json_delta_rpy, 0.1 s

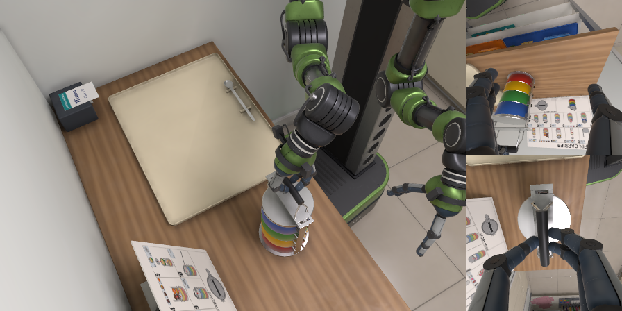R 524 269 283, 0 0 -100, -99 14 0, 11, tips 0 -16 145, 12 14 147, -12 12 146. L 343 477 203, 38 -19 -91, 45 89 0, 126, tips 0 75 145, 12 -74 147, -12 -74 147. Base. Camera 879 571 1139, -30 -44 -85, -79 62 -4

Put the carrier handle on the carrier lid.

{"right": {"position": {"x": 0.0, "y": -0.3, "z": -2.2}, "grip": 0.00, "index": {"index_x": 0.0, "index_y": -0.2, "index_z": -1.5}}}
